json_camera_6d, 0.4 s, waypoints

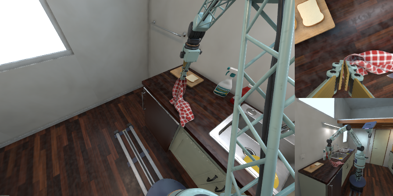R 291 -175 891, 0 68 73, 4 73 -68, 2. Base. Head 19 48. Camera 907, 0 -66 -75
{"arm": {"position": [0.291, -0.175, 0.891], "rotation": [0.999, -0.029, 0.032, 0.043, 0.734, -0.678], "gripper": 0.002}, "base": [0.000, 0.000, 0.000], "head": [0.329, 0.844]}

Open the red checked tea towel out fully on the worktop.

{"arm": {"position": [0.288, -0.193, 1.055], "rotation": [1.000, -0.009, 0.009, 0.012, 0.745, -0.667], "gripper": 0.003}, "base": [0.000, 0.000, 0.000], "head": [0.330, 0.844]}
